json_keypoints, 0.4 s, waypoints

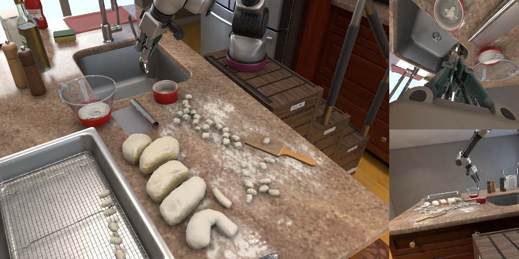R 783 60 1112, 23 -49 -84, 90 44 -1, 6. Camera 1112 967 1570, -38 -67 -64, -87 49 -1
{"arm": {"points": [755.7, 118.3, 1213.5, 771.4, 54.3, 1112.4, 794.4, 65.5, 1112.1]}}

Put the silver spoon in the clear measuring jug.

{"arm": {"points": [903.8, 85.8, 1259.2, 915.2, 49.7, 1144.9, 933.3, 58.3, 1145.7]}}
